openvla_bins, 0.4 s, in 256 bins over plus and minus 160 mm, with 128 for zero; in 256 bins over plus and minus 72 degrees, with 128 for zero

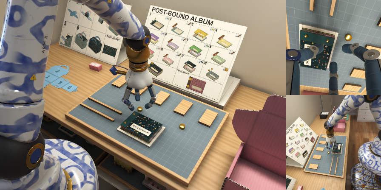R -13 29 851, 0 78 63, 78 -40 49, 43, tips 0 -31 147, 25 14 146, -25 15 146. Base. Camera 658, 0 -78 -63

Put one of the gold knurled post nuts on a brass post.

129 116 147 128 79 87 58 128 129 127 125 127 127 131 126 127 128 128 128
